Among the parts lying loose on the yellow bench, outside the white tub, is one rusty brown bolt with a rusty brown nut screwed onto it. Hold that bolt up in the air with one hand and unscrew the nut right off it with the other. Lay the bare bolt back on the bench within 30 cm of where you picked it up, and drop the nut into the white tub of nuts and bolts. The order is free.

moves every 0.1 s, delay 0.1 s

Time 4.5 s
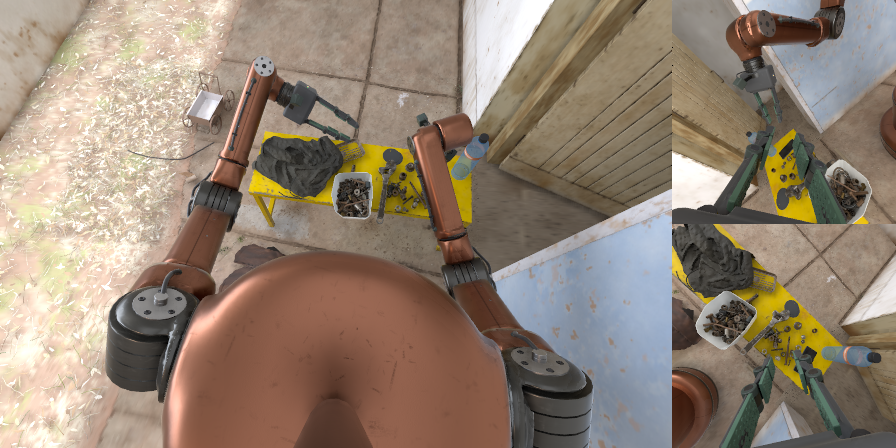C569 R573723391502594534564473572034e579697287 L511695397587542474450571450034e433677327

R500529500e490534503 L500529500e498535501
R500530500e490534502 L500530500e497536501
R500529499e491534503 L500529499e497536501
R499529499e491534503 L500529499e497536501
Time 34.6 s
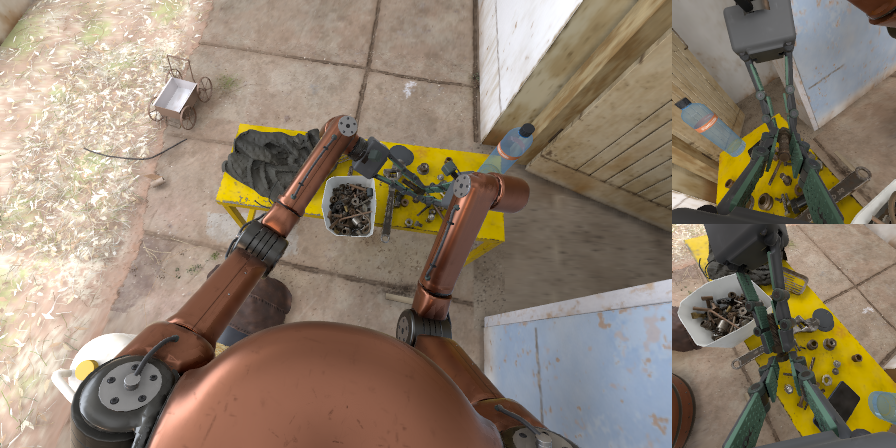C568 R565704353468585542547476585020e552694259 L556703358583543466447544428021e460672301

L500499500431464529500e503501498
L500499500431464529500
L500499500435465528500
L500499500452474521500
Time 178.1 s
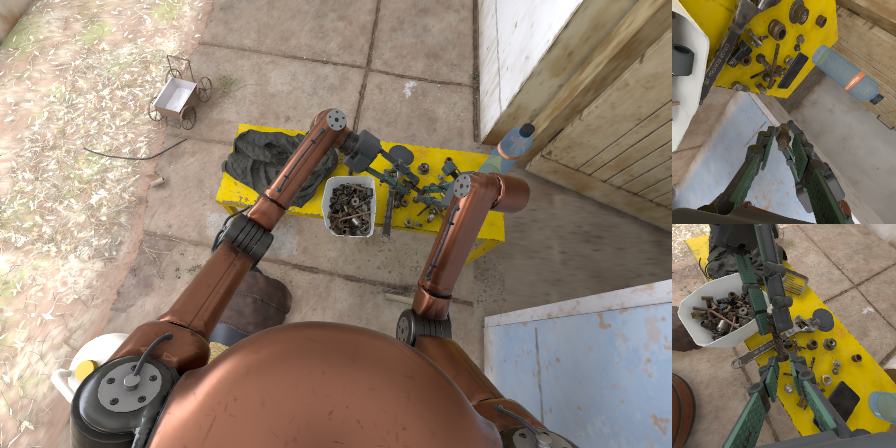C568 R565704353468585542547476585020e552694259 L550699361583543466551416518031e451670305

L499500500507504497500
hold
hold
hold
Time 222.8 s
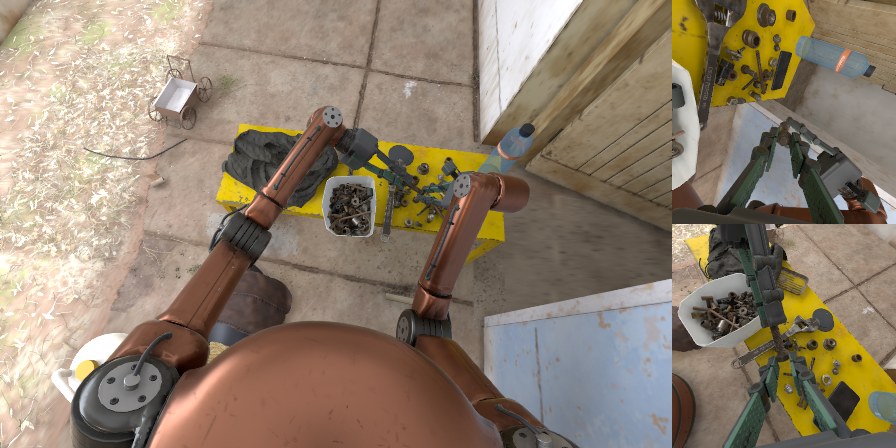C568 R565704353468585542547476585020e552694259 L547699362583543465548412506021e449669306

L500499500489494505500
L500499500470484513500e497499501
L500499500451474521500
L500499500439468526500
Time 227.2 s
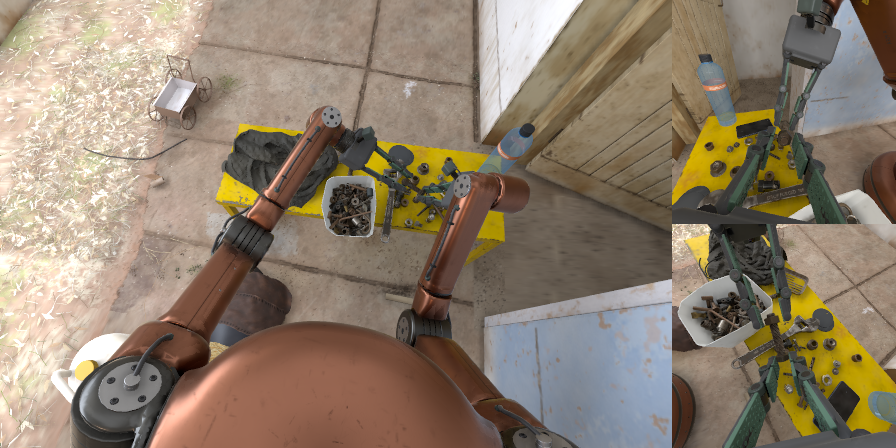C568 R565704353468585542547476585020e552694259 L547698362583543466448540425031e451670305

L500500499569536471500
L500500499568536471500
L500500499569536471500
L500499500569536471500
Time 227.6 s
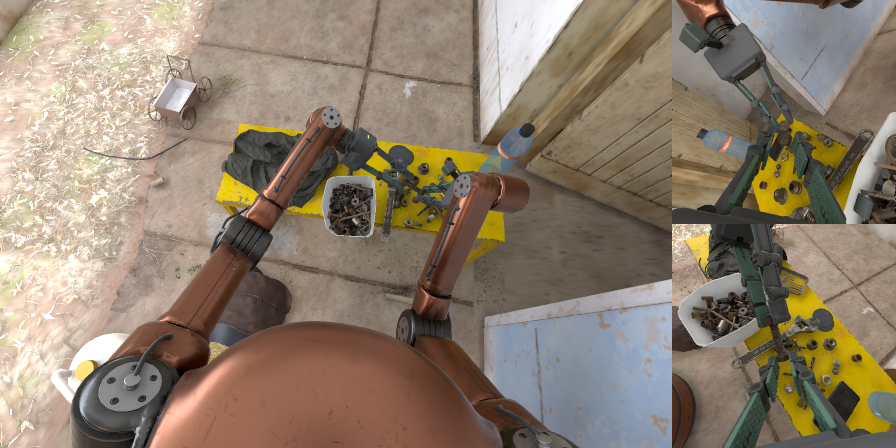C568 R565704353468585542547476585020e552694259 L547698362584543466452588494031e450670305

L500499500569536471500
L499499500569536471500
L499500500568536471500
L499500500568536471500
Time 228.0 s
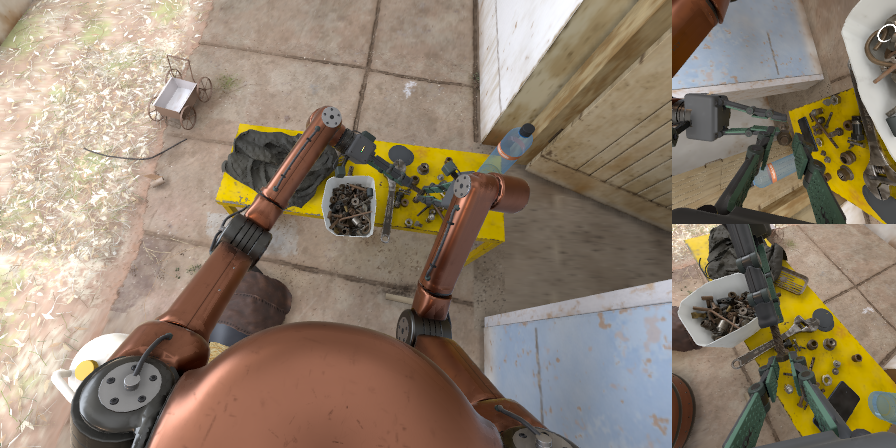C568 R565704353468585542547476585020e552694259 L547698362583543466491572568031e450670305

L500500500569536471500
L500499500569535471500
L500499500569535471500
L500499499569535471500
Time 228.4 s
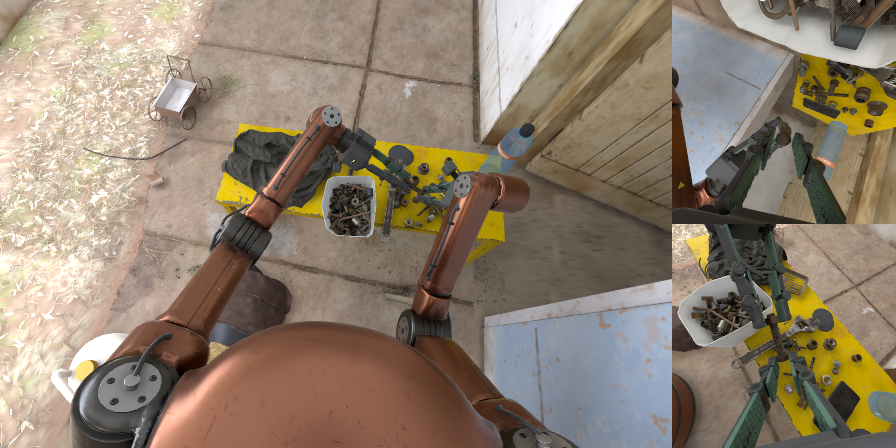C568 R565704353468585542547476585020e552694259 L547698362583543465536506593031e449670305

L500500499569536471500
L500500499569536471500
L500500500569536471500
L500499500558530475500
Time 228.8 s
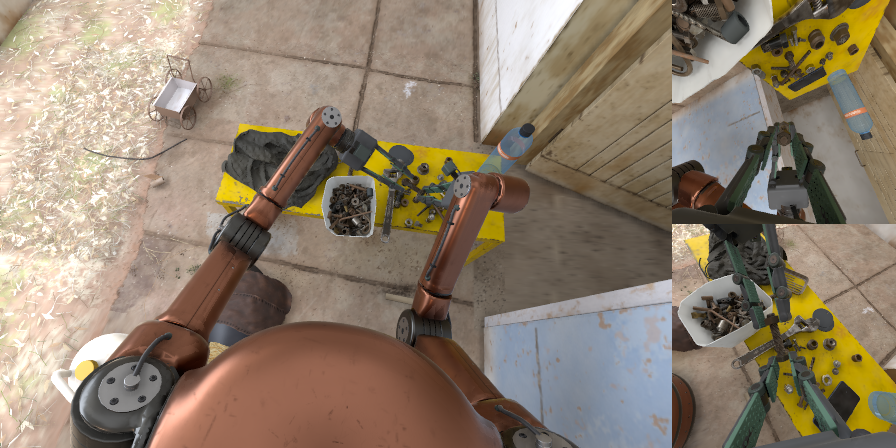C568 R565704353468585542547476585020e552694259 L547698362583543466555435552031e449670305

L500499500539520484500
hold
L500500500507504497500
hold
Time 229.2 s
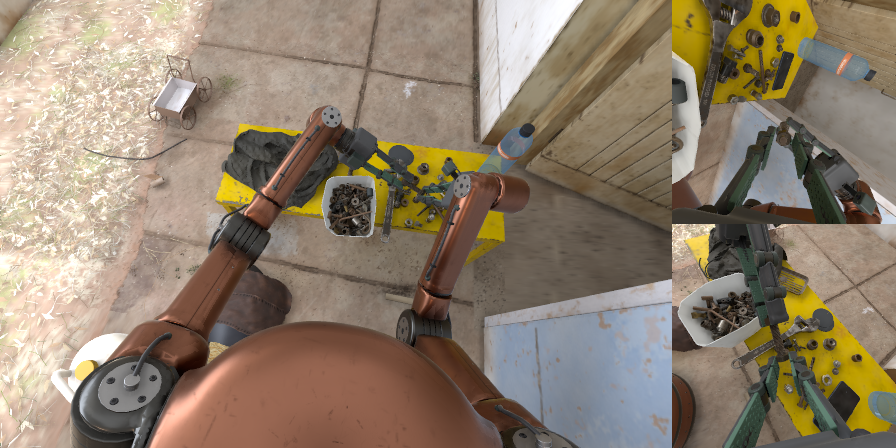C568 R565704353468585542547476585020e552694259 L547698362583544466549413507031e449669305

hold
hold
L500499499
L500499499500500500486
hold
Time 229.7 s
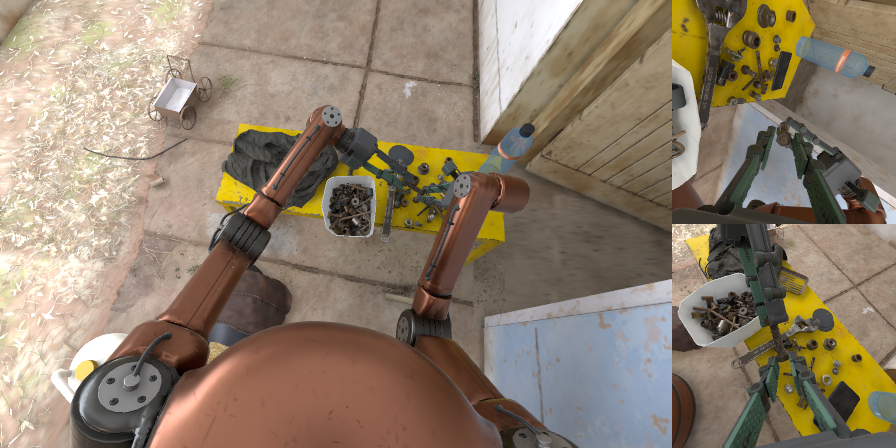C568 R565704353468585542547476585020e552694259 L547698362583543465548412506031e449669306

hold
hold
hold
hold
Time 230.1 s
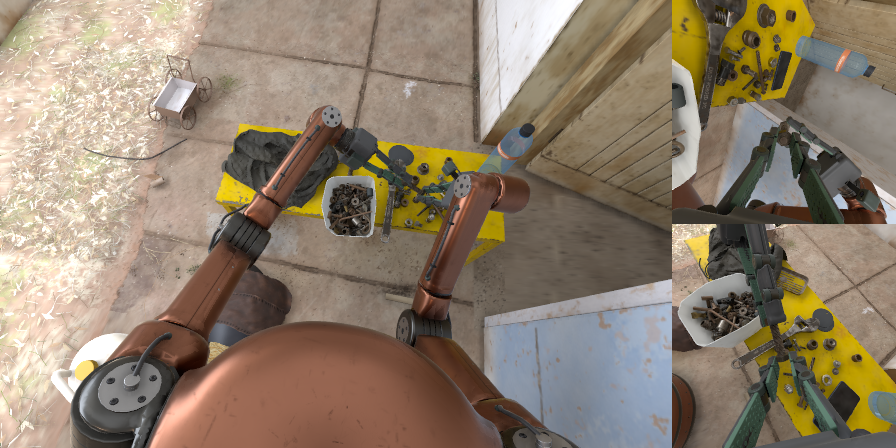C568 R565704353468585542547476585020e552694259 L547698362583543465548412506021e449669306

L500499500489494505500e497498501
L500499500470484513500
L500499500451474521500
L500499500439468526500
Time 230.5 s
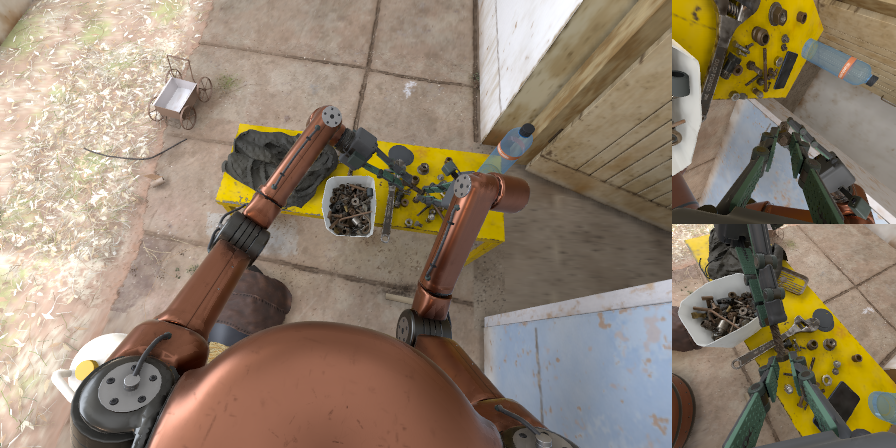C568 R565704353468585542547476585020e552694259 L547698362583543465554422531021e449669306

L500500500434465528500
L500499500432464529500
L500499500432464529500
L500499500431464529500
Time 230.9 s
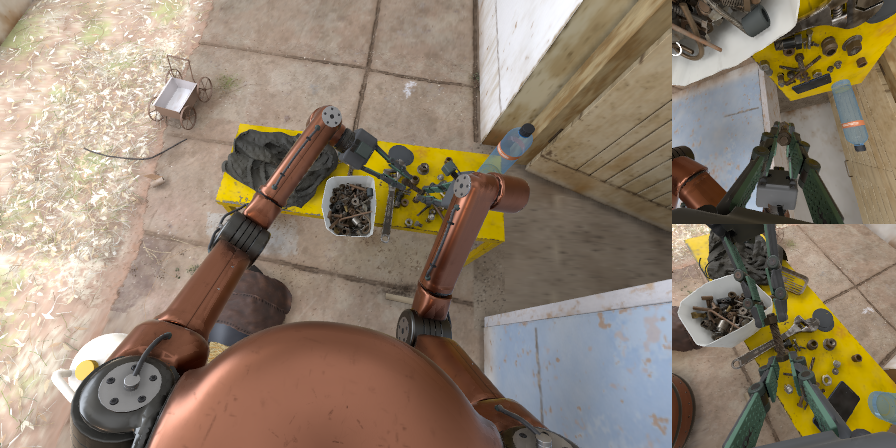C568 R565704353468585542547476585020e552694259 L547698362583543465546481587021e449669306

L500499500431464529500
L500500500431464529500
L500500500432464529500
L500500500432464529500
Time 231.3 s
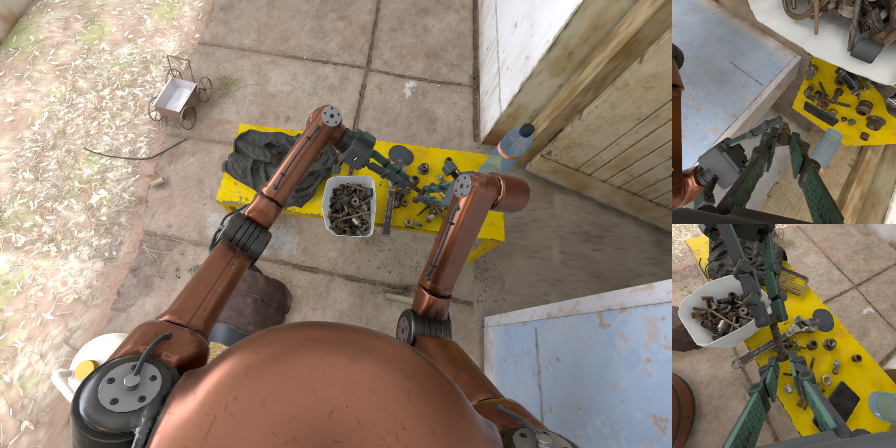C568 R565704353468585542547476585020e552694259 L547698362583543465506556583021e450669306

L500499500432464529500e497501499
L499499500431464529500
L499499500431464529500
L500499500431464529500
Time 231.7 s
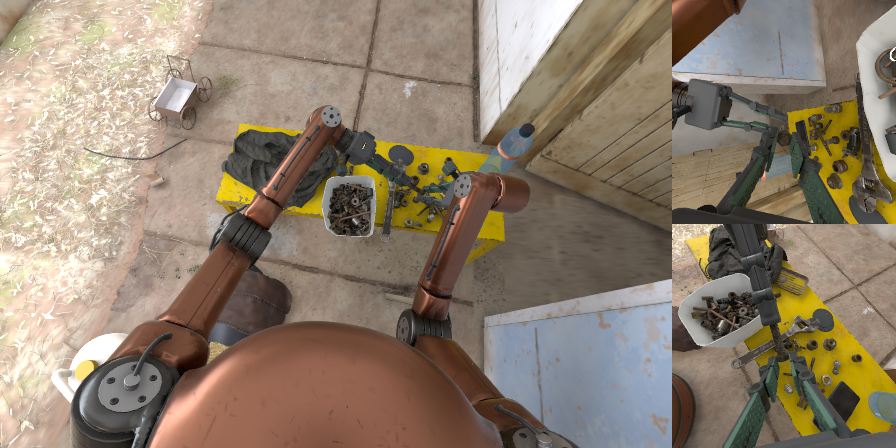C568 R565704353468585542547476585020e552694259 L547698362583543465462590520021e449669306

L500500500431464529500
L500500500431464530500
L500500500432464530500
L500499500432464530500
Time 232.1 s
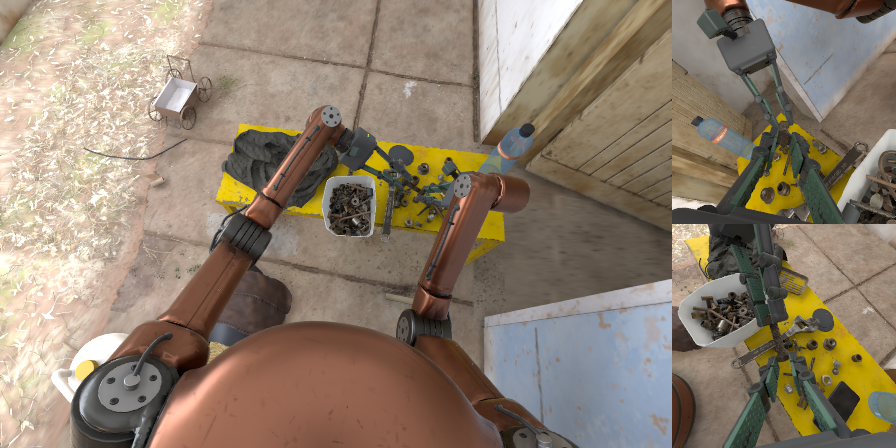C568 R565704353468585542547476585020e552694259 L547698362583543465445560442021e450670305

L500499500432464529500
L500499500431463529500
L500499500431463529500
L500500500431463529500
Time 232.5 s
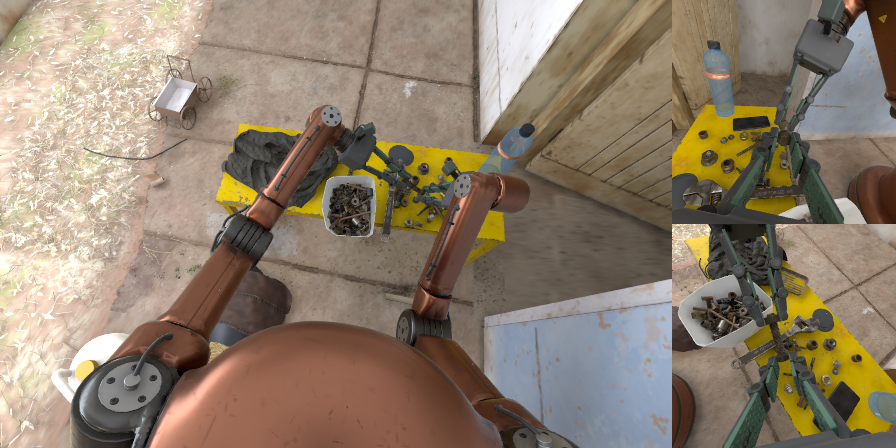C568 R565704353468585542547476585020e552694259 L547698362583543465468487406021e451670305

L500499500442469525500
L500500500462480516500
L500500500481490508500
hold
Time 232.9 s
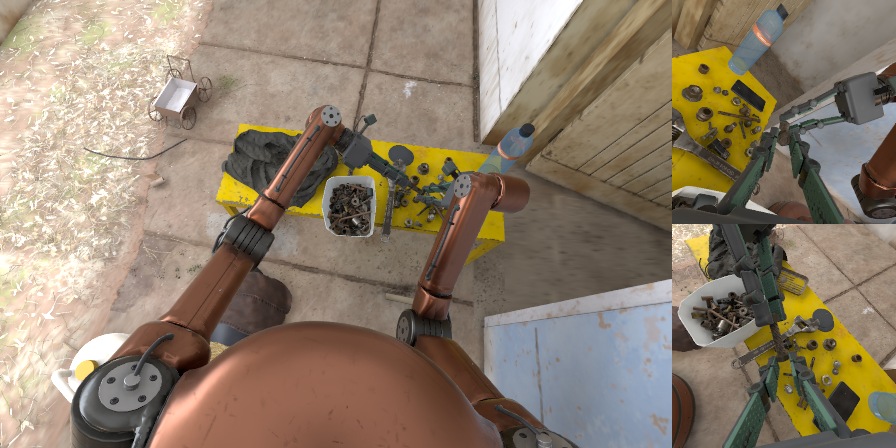C568 R565704353468585542547476585020e552694259 L547698362583543465499439421021e451670305

hold
L500499500500499501500
hold
hold
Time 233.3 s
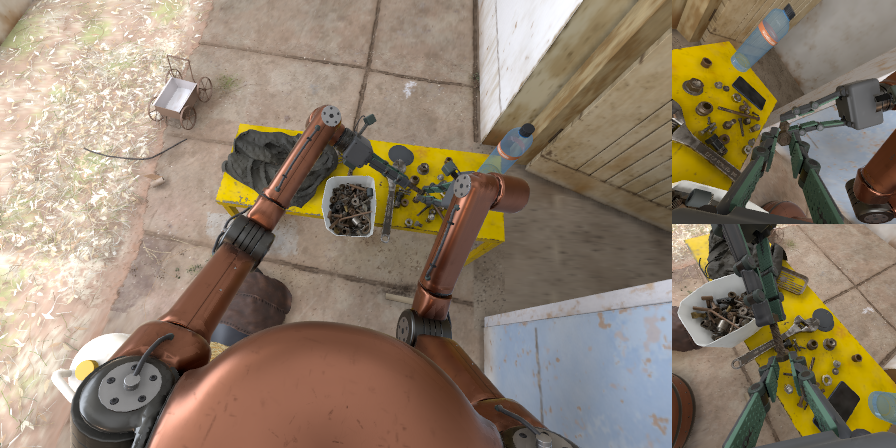C568 R565704353468585542547476585020e552694259 L547698362583543465500438422021e451670305

hold
L500500500500499500510
hold
hold
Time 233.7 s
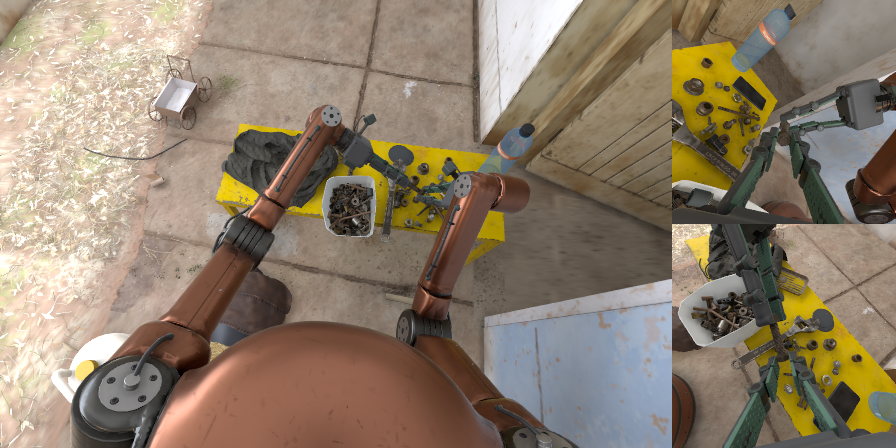C568 R565704353468585542547476585020e552694259 L547698362583543466501437422027e451671304

hold
L500499500511506495500
L500499500530516487500
L500499500549526479500
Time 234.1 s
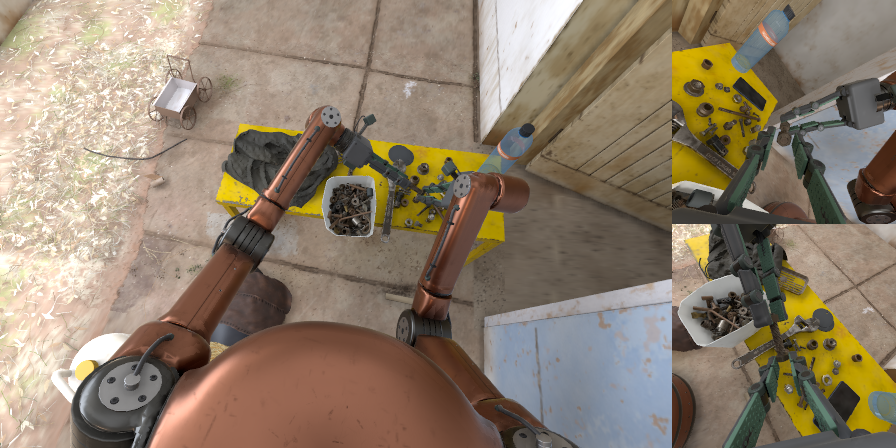C568 R565704353468585542547476585020e552694259 L547698362583543466495445417031e451671304

L500499499562532474500
L500500499567534472500
L500500499568535471500
L500500500569536471500
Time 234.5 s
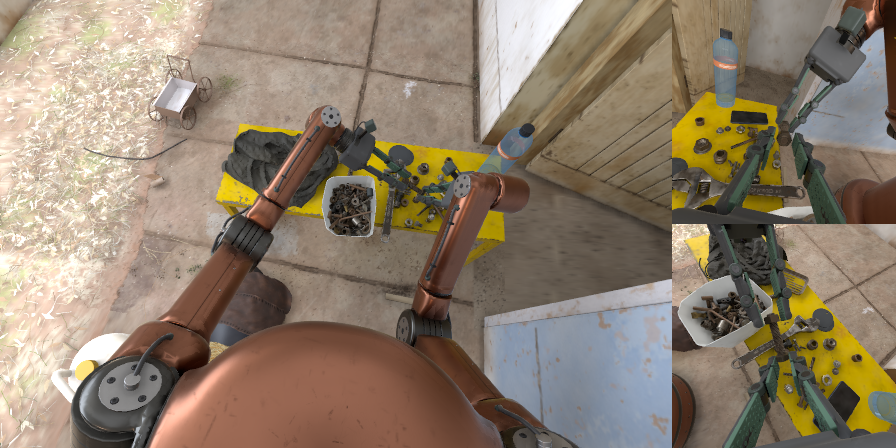C568 R565704353468585542547476585020e552694259 L547698362584543466457512410031e450671304

L500499500569536471500
L500499500569536471500
L500499499569536471500
L500500499569536471500
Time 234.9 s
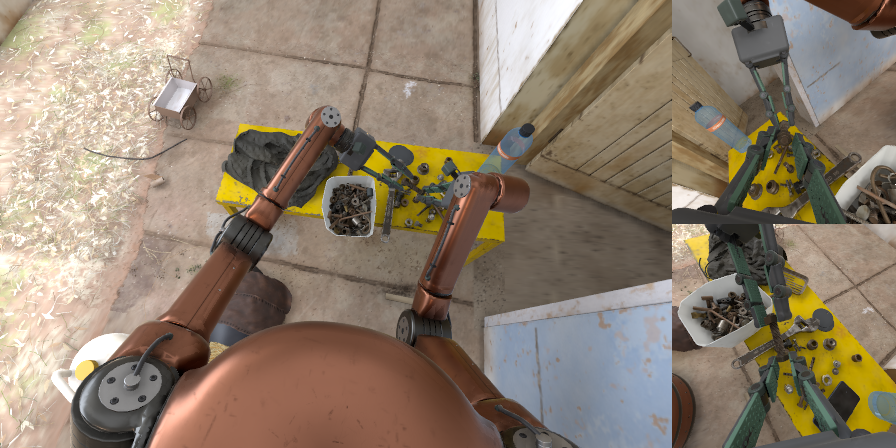C568 R565704353468585542547476585020e552694259 L547698362584543466446576464031e450670305

L500500500569536471500
L499499500569536471500
L499499500568536471500
L499499500568535471500
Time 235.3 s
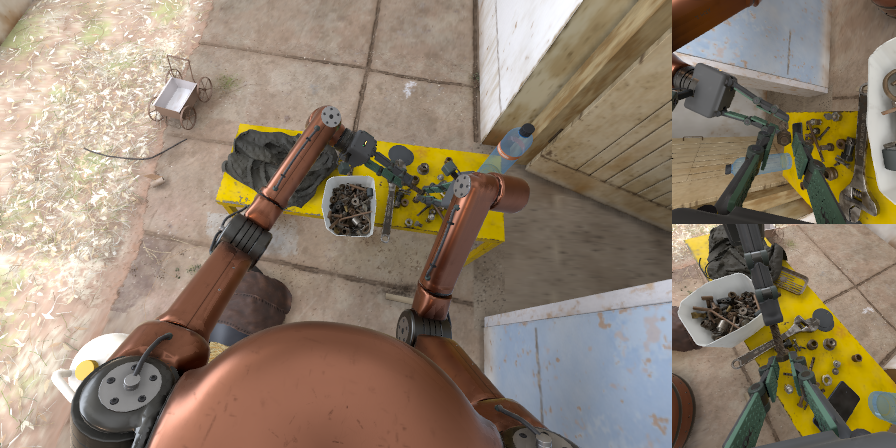C568 R565704353468585542547476585020e552694259 L547698362583543466474586544031e450670305

L500499500568535471500
L500500500569535471500
L500500500569536471500
L500500499569536471500
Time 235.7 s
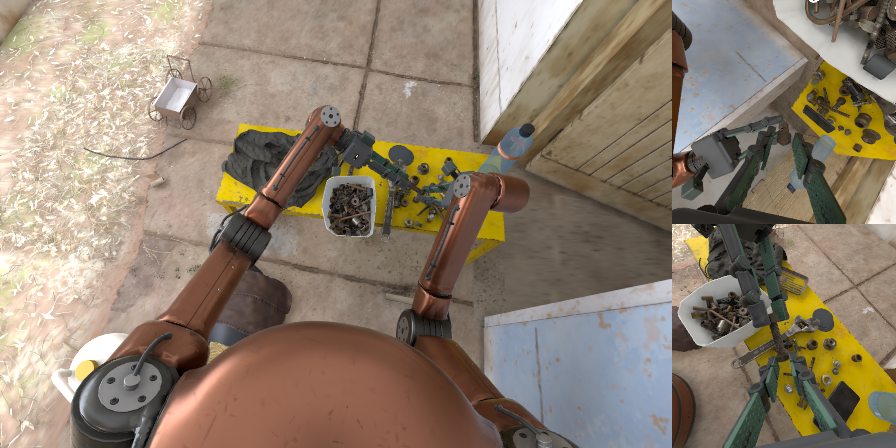C568 R565704353468585542547476585020e552694259 L547698362584543466520535592031e449670305

L500499499569536471500
L500499499569536471500
L500499500569536471500
L500500500569536471500
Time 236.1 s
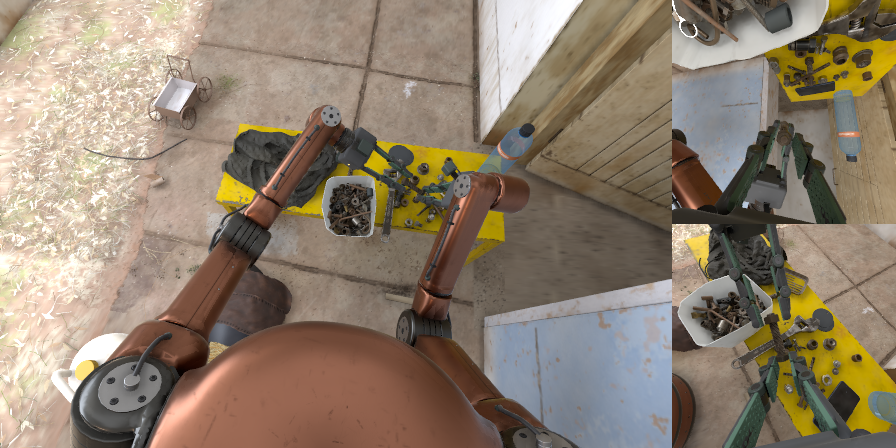C568 R565704353468585542547476585020e552694259 L547698362583543465553458574031e449669306

L500500500569535471500
L500500500558530475500
L500499500539520483500
hold
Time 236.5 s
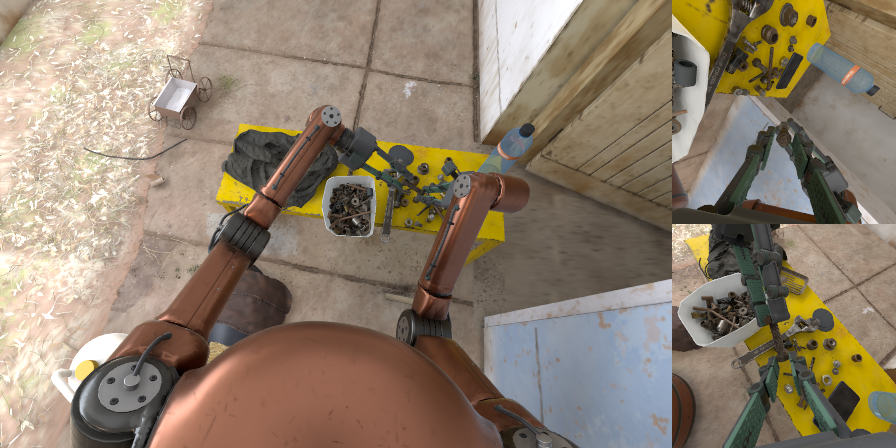C568 R565704353468585542547476585020e552694259 L547698362583543466550414513031e449669306

hold
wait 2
L500500499
L500500499500500500486
hold
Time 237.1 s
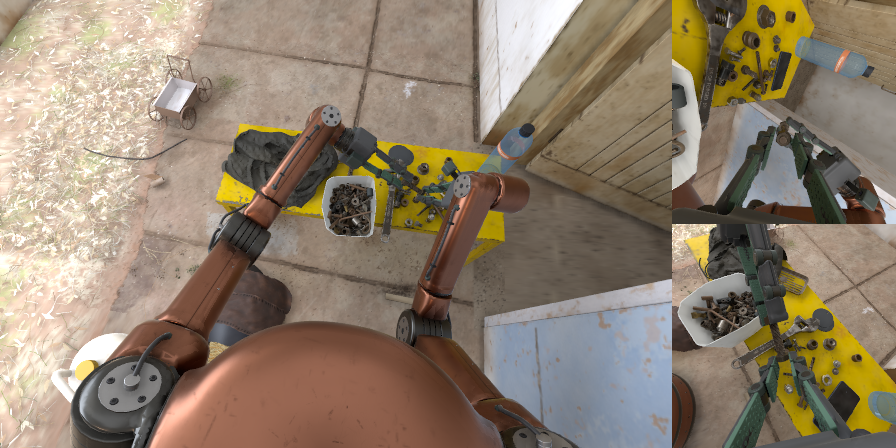C568 R565704353468585542547476585020e552694259 L547698362583543466548412506031e449669306

hold
hold
hold
hold
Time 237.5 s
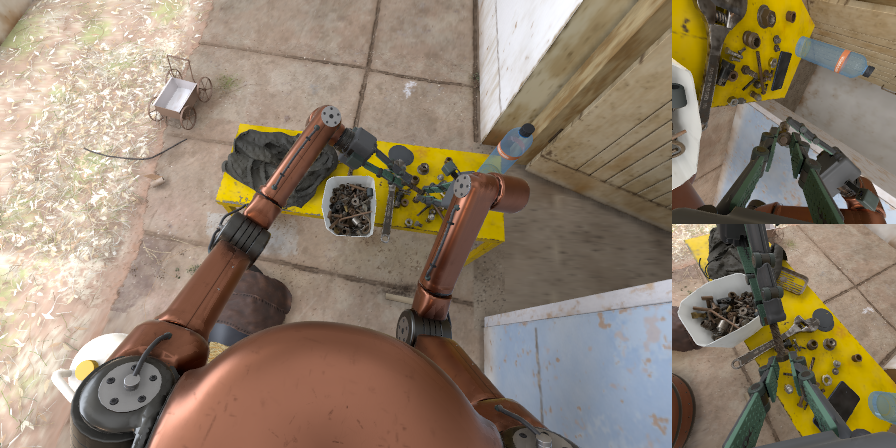C568 R565704353468585542547476585020e552694259 L547698362583543466548412506021e449669306

L500499500489494505500e497498502
L500499500470484513500
L500499500451474521500
L500499500439468526500
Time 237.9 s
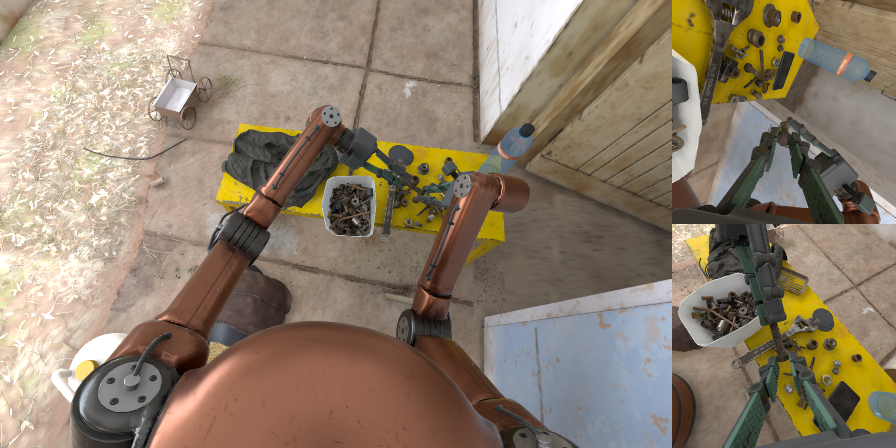C568 R565704353468585542547476585020e552694259 L547698362583543465552418523021e448669306

L500499500434465528500
L500499500432465529500
L500499500431464529500
L500499500431464529500
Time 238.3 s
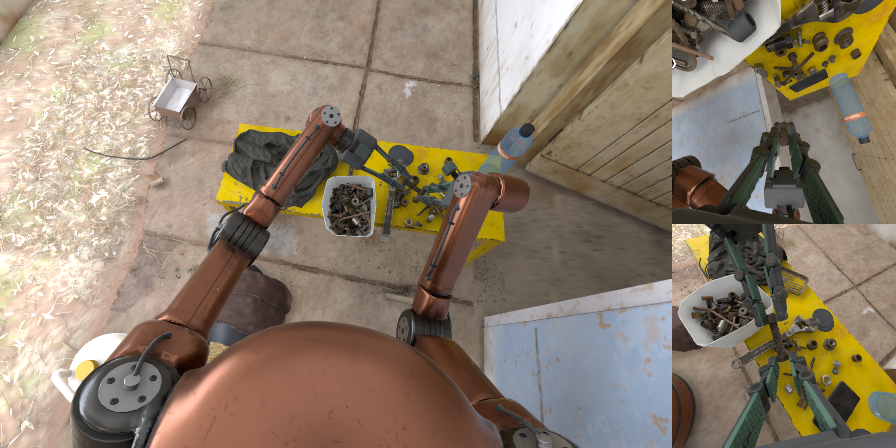C568 R565704353468585542547476585020e552694259 L547698362583543465549472582021e449669306

L500499500432464529500
L500499500432464529500
L500499500432464529500
L500500500431463529500
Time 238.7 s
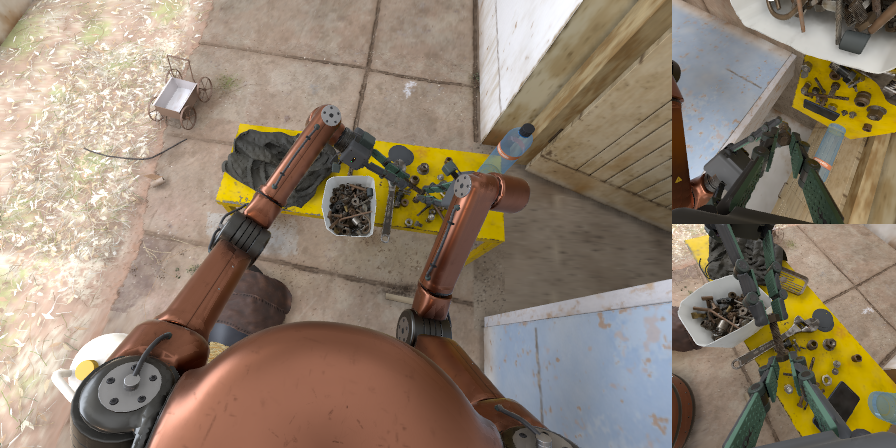C568 R565704353468585542547476585020e552694259 L547698362583543465512547587021e449669306

L500500500431463529500
L500500500431463529500e497502499
L499500500432464529500
L499499500432464529500
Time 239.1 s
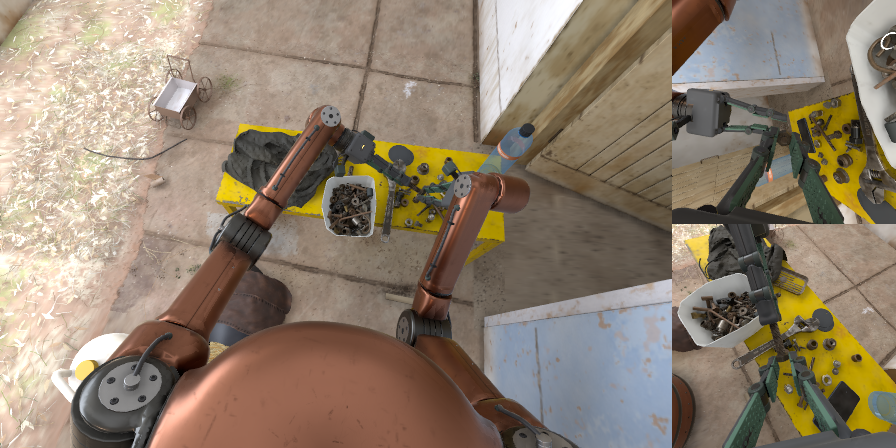C568 R565704353468585542548476585020e552694259 L547698362584543466466589529021e449670305

L500499500432464529500
L500499500431464529500
L500499500431464529500
L500499500431464529500
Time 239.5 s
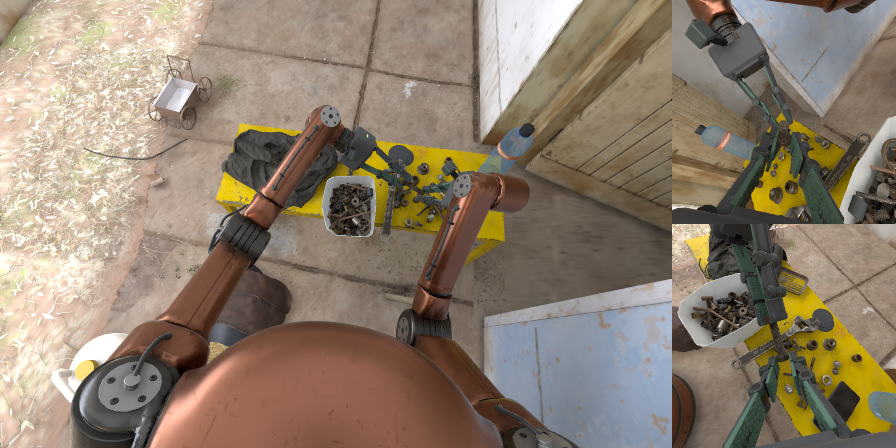C568 R565704353468585542547476585020e552694259 L546698362583543466445568451021e449670305

L500499500431464529500
L500499500431464529500
L500500500432463529500
L500500500432464529500
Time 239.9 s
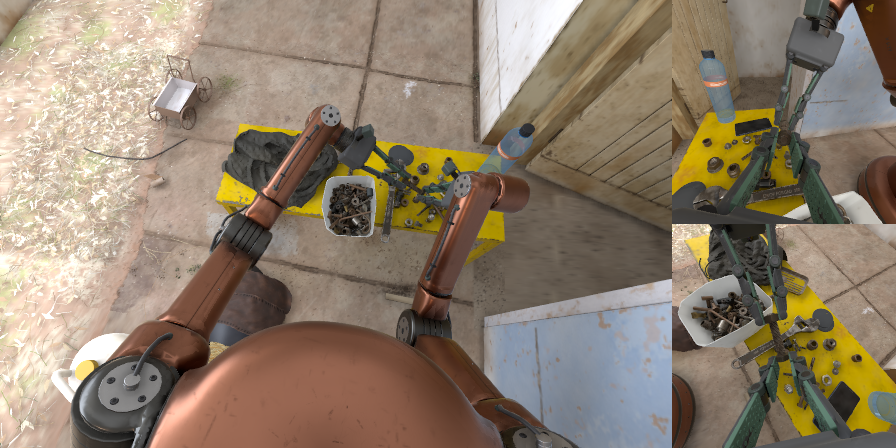C568 R565704353468585542547476585020e552694259 L546698362583543465463497407021e450670305

L500500500443469525500
L500500500461479517500
hold
hold
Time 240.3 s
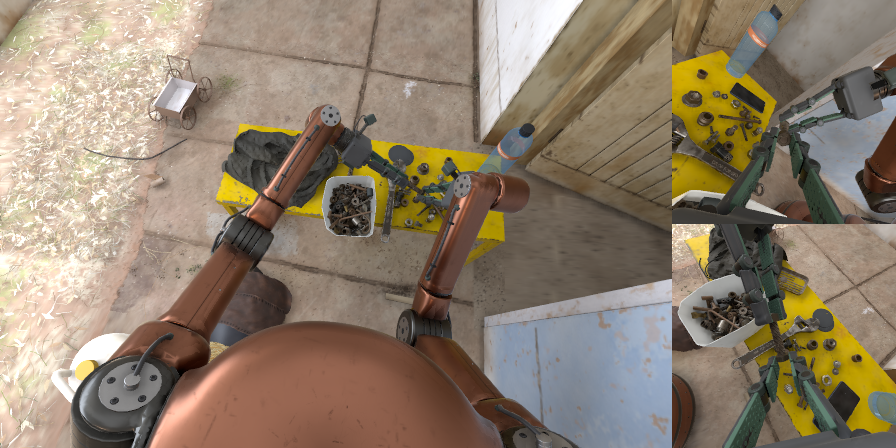C568 R565704353468585542547476585020e552694259 L546698362583543465498440420021e451670305

hold
hold
hold
L500499500501500500510
hold
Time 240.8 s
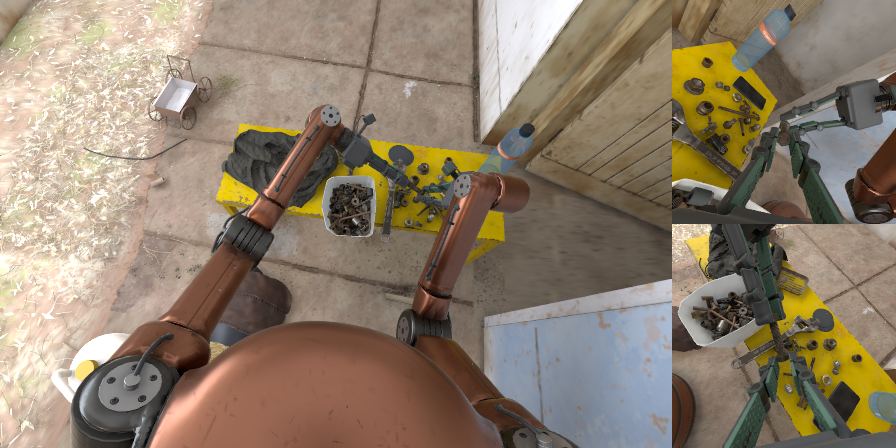C568 R565704353468585542547476585020e552694259 L546698362583543465500437422021e451670305

hold
hold
L500500500511505495500
L500500500530515487500
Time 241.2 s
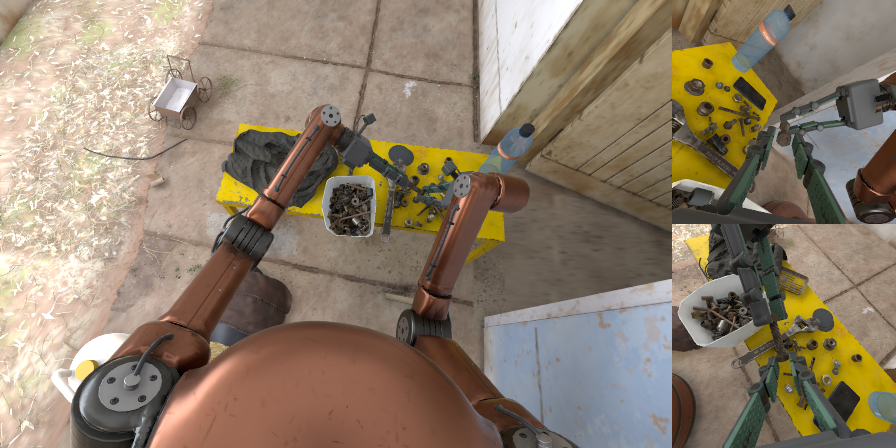C568 R565704353468585542547476585020e552694259 L546698362583544466500438422031e451670305

L500500499549525479500
L500499499561532474500
L500499499566535472500
L500499500568536471500
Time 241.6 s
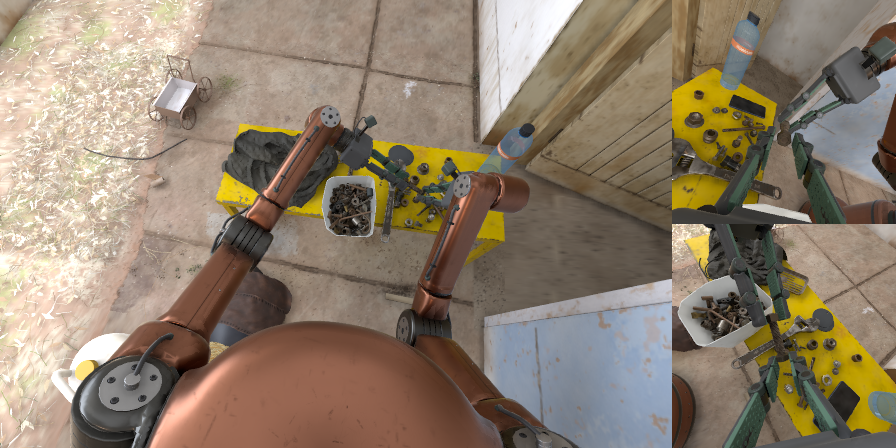C568 R565704353468585542547476585020e552694259 L546698362584543466471483406031e450671305

L500499500569536471500
L500500500569535471500
L499500500569535471500
L499500500569535471500
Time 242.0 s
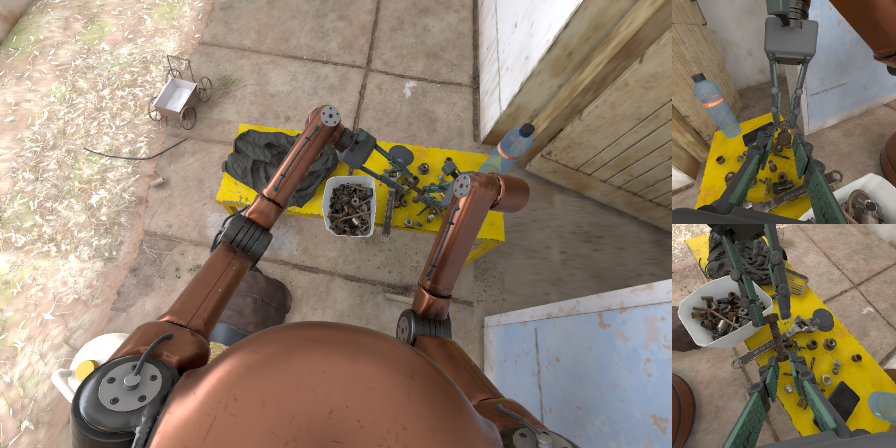C568 R565704353468585542547476585020e552694259 L546698362584543466446557438031e450670305

L499499500569536471500
L500499500569536471500
L500499499569536471500
L500500499569536471500
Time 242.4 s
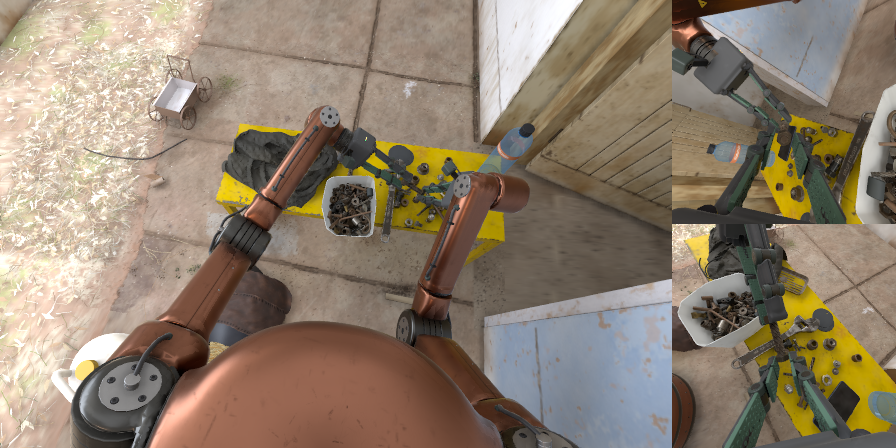C568 R565704353468585542547476585020e552694259 L546698362584543466460590515031e449670305

L500500499569536471500
L500500500569536471500
L500499500569535471500
L500499500569535471500
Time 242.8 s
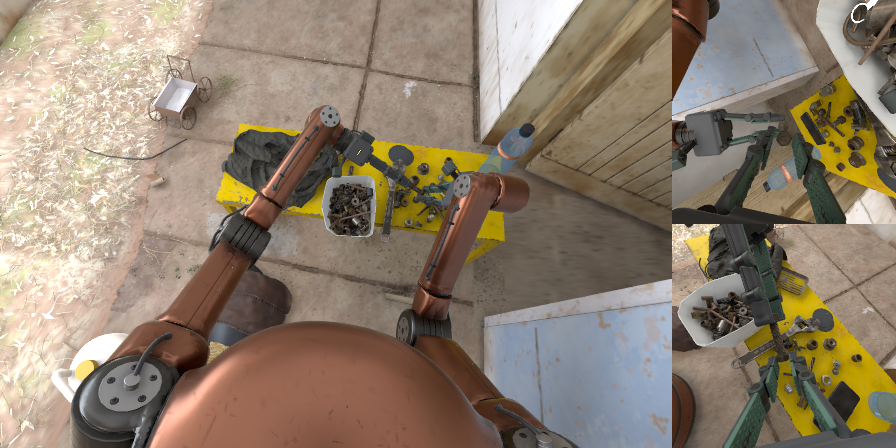C568 R565704353468585542547476585020e552694259 L546698362584543465503559581031e449670305

L500499500569535471500
L500500500569536471500
L500499500569536471500
L500500500569536471500
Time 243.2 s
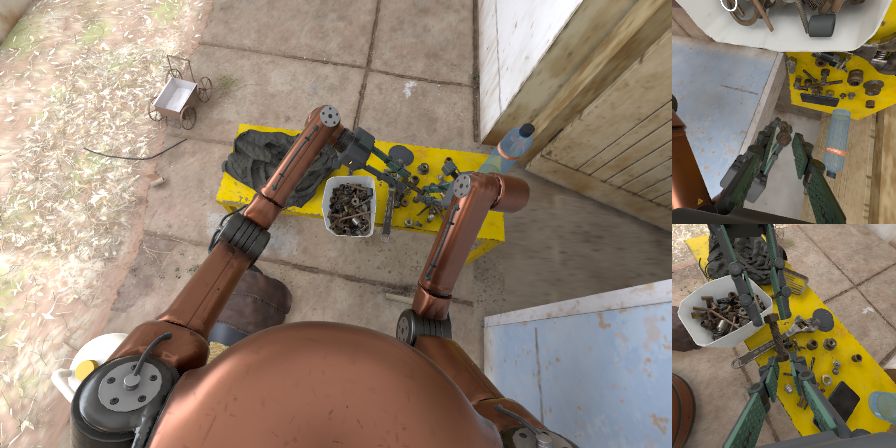C568 R565704353468585542547476585020e552694259 L546698362584543466544486589031e449669306

L500499499569535471500
L500500499569535471500
L500499499558530476500
L500500500539520484500
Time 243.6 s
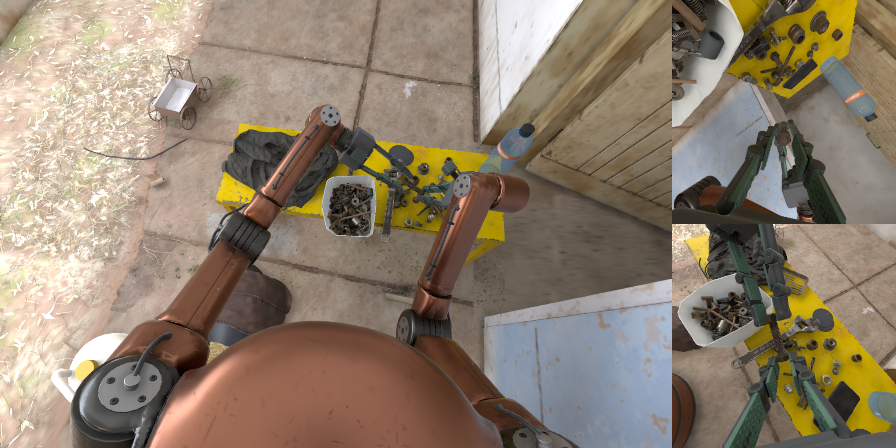C568 R565704353468585542547476585020e552694259 L546698362583543466554423534031e449670306

hold
hold
hold
hold
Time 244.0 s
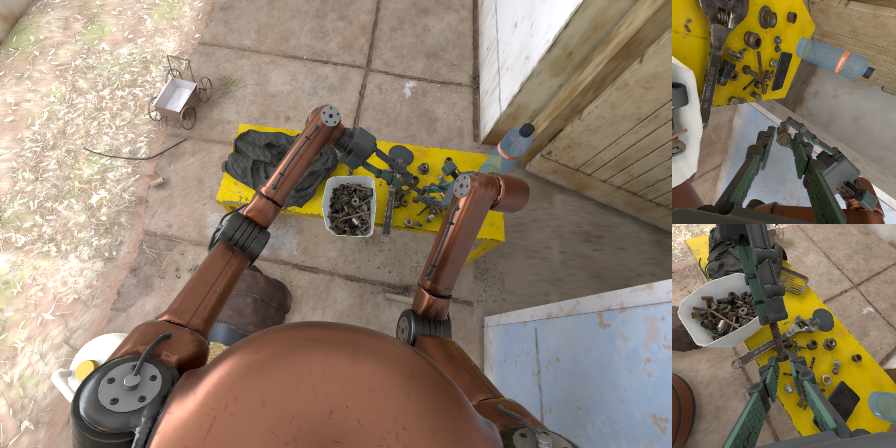C568 R565704353468585542547476585020e552694259 L546698362583543466548413506031e449669306

hold
L500499499500500500486
hold
hold
hold
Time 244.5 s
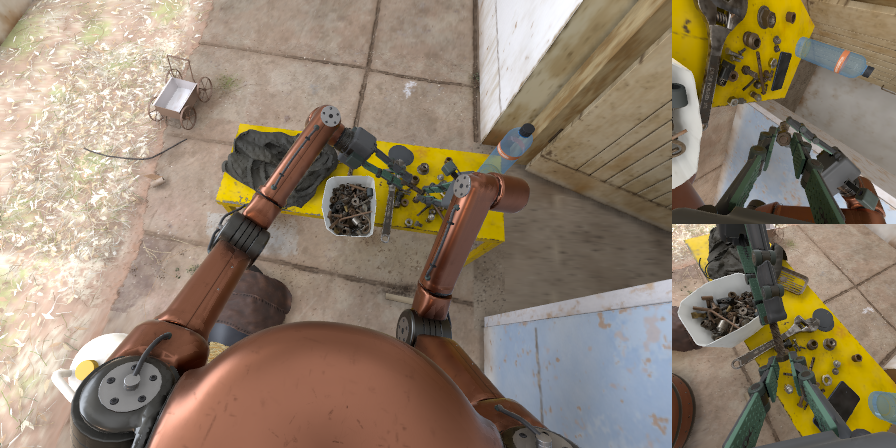C568 R565704353468585542547476585020e552694259 L546698362583543466548413506021e449669306

hold
hold
L500499500489494505500
L500499500470484513500e498498502
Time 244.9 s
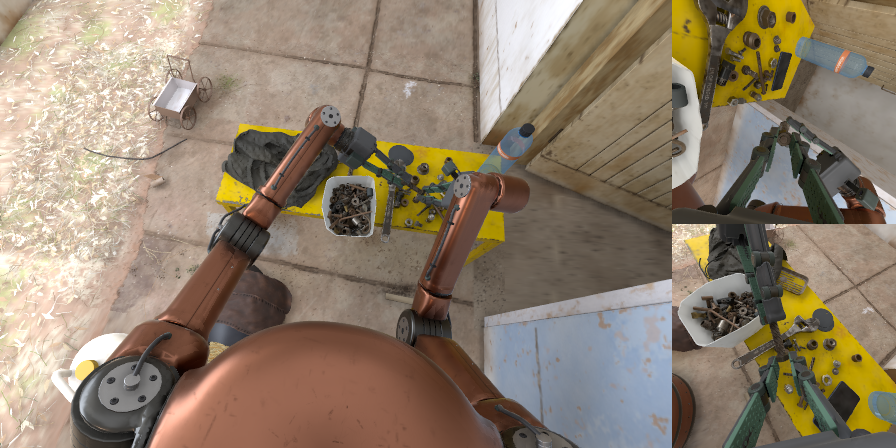C568 R565704353468585542547476585020e552694259 L546698362583543466549413507021e449669306

L500499500451475521500
L500499500439468526500
L499499500434465528500
L499499500432464529500
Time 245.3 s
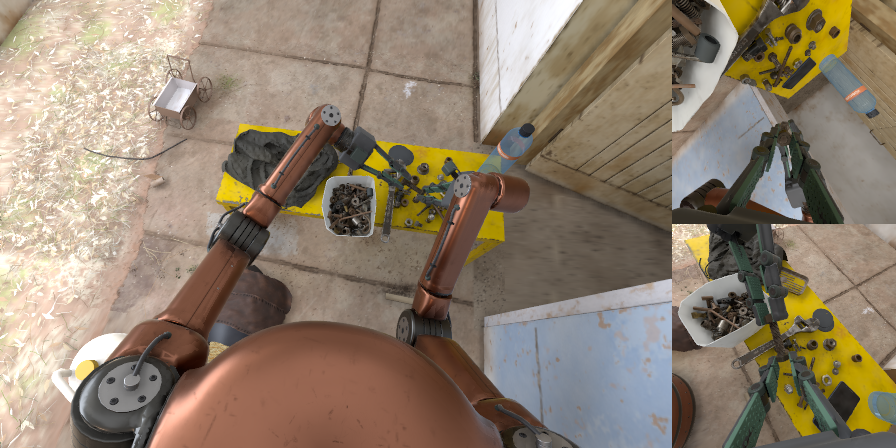C568 R565704353468585542547476585020e552694259 L546698362583544465555446564021e448669306

L499499500431464529500
L500499500431464529500
L500500500431464529500
L500499500432464529500
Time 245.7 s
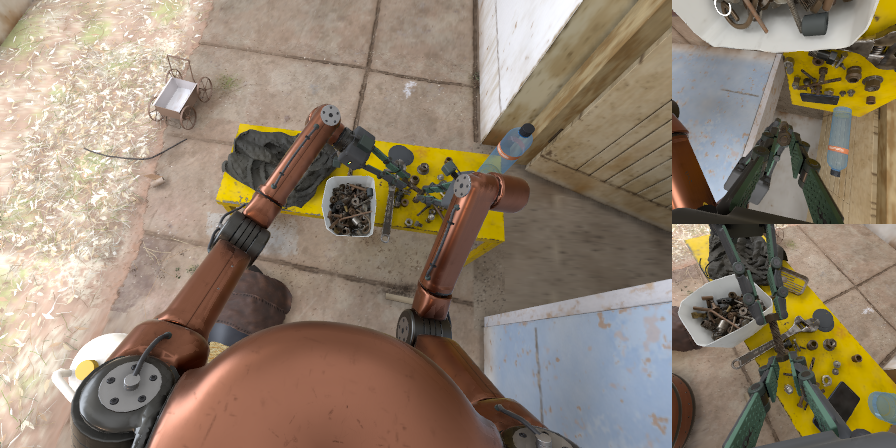C568 R565704353468585542547476585020e552694259 L546698362583543465529521594021e449669306

L500499500432464529500
L500499500432464529500e497502499
L500499500431463529500
L499500500431463529500
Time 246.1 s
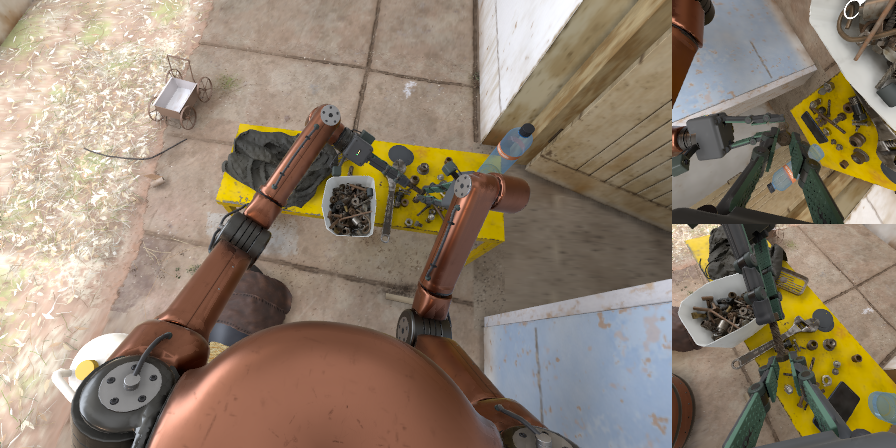C568 R565704353468585542547476585020e552695259 L546698362583543465482580557021e449669306

L499500500431464529500
L500499500432464529500
L500499500432464529500
L500499500432464529500
